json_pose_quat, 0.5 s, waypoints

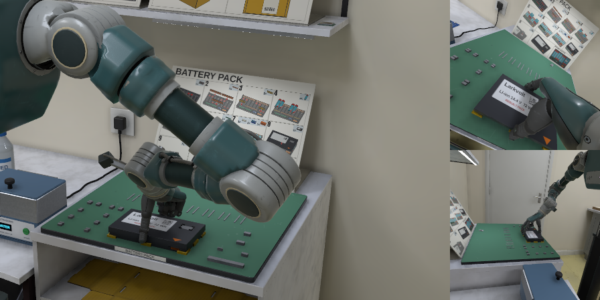R 339 -138 35, 4 13 -99, 100 3 4, 96, tips 15 -9 124, 24 105 125, 6 104 125, -10 43 56, -22 42 51. Base. Camera -780 -726 677, 88 34 -34, 37 -93 4
{"arm": {"position": [0.339, -0.138, 0.035], "rotation": [0.032, -0.695, -0.715, -0.061], "gripper": 0.096, "thumb": [0.015, -0.009, 0.124], "index": [0.024, 0.105, 0.125], "middle": [0.006, 0.104, 0.125], "ring": [-0.010, 0.043, 0.056], "little": [-0.022, 0.042, 0.051]}, "base": [0.000, 0.000, 0.000]}

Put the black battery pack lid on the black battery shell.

{"arm": {"position": [0.339, -0.138, 0.033], "rotation": [0.034, -0.696, -0.715, -0.057], "gripper": 0.083, "thumb": [0.016, 0.032, 0.125], "index": [0.023, 0.086, 0.129], "middle": [0.006, 0.086, 0.125], "ring": [-0.011, 0.043, 0.055]}}
